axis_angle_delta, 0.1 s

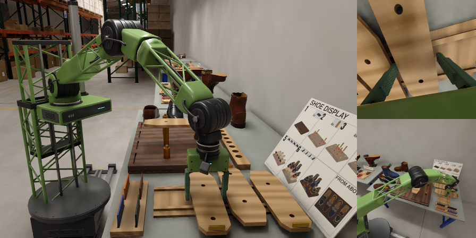R 1087 -277 30, 0 0 -100, -80 -60 0, 95. Base. Camera 1383 -893 467, -51 81 -29, 84 54 1

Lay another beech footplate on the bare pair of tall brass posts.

position: 0.0 0.0 -0.6; rotation: -1.00 0.04 -0.05 0.1
base: 0.0 0.0 0.0
